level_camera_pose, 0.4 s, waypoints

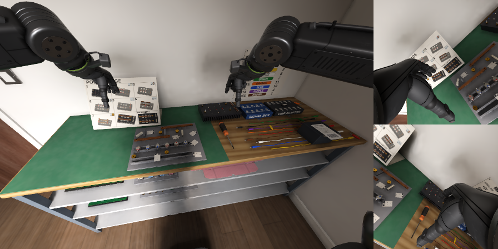R 162 216 404, 0 100 0, -13 0 99, 61, tips 13 -11 103, 13 89 104, 5 37 63, -9 34 56, -18 33 50. L -249 200 371, 0 100 0, 13 0 -99, 81, tips 13 10 103, 18 -89 104, 3 -90 105, -11 -90 102, -24 -88 86. Base. Camera 541, 0 65 76, 100 0 0
R541554351500600500487500599061t500500500i500500500m500500500r500500500l500500500 L438550343500600500513500401081t500500500i500500500m500500500r500500500l500500500 B500500500

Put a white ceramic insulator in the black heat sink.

R540554351500600500487500599061m500500501 B550609417
